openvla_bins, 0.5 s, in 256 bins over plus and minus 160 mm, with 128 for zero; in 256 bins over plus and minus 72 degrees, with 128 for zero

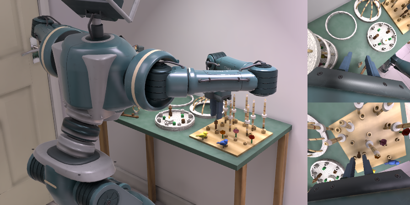R 232 44 1791, 4 91 41, 54 33 -78, 23. L -51 -65 1970, 54 77 34, -2 41 -91, 40. Base. Camera 864, -4 -91 -41

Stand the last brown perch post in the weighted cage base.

128 129 129 128 129 128 52 111 122 147 128 116 117 94 128 128 128
